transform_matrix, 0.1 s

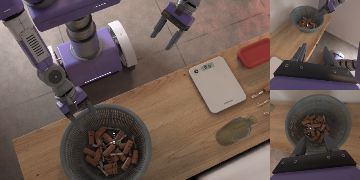R 609 -138 172, 59 18 -79, 30 -95 0, 58. L 484 198 287, 28 -69 -67, -93 -37 0, 58. Camera 893 -97 1168, -30 15 -94, 41 91 1
right matrix: 0.749 0.298 0.591 0.609 0.234 -0.955 0.184 -0.138 0.619 0.001 -0.785 0.172; gripper: 0.058
left matrix: 0.252 -0.927 0.278 0.484 -0.619 -0.375 -0.690 0.198 0.744 0.002 -0.668 0.287; gripper: 0.058

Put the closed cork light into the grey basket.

right matrix: 0.753 0.298 0.586 0.589 0.234 -0.955 0.184 -0.145 0.615 -0.001 -0.789 0.191
left matrix: 0.252 -0.927 0.278 0.484 -0.619 -0.376 -0.689 0.198 0.743 0.001 -0.669 0.287
